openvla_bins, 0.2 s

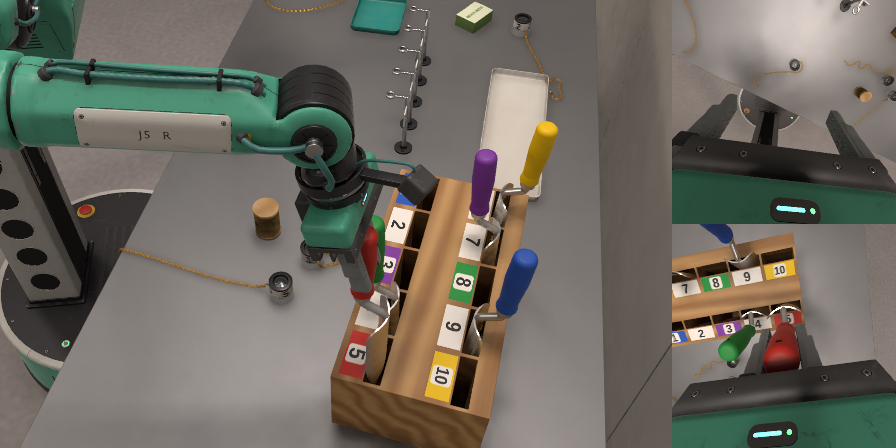R 32 48 784, 25 69 68, -29 72 -63, 29. L -79 -513 1138, 1 65 76, 11 76 -64, 110. Camera 942, -1 -65 -76

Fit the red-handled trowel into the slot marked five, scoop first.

128 141 142 128 128 128 0 128 128 128 128 128 128 255
